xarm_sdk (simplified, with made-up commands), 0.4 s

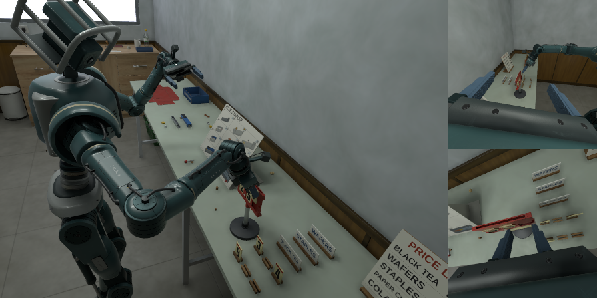R 525 -358 1072, 50 11 -86, 0 -99 -13, 40. L 443 97 1312, 19 -96 -18, -96 -15 -25, 110. Base. Camera 90 -999 1658, 38 78 -50, 91 -40 7
right.set_servo_cartesian([524.6, -357.9, 1072.4, -171.2, -29.7, -4.6])
right.set_gripper_position(305)
left.set_servo_cartesian([443.3, 97.0, 1312.1, -126.5, -72.1, -133.5])
left.set_gripper_position(850)
base.move(0.0, 0.0, 0.0)

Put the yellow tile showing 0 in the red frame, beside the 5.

right.set_servo_cartesian([530.3, -357.6, 1072.2, -171.3, -29.9, -4.5])
right.set_gripper_position(290)
left.set_servo_cartesian([443.2, 96.9, 1312.2, -126.4, -72.1, -133.5])
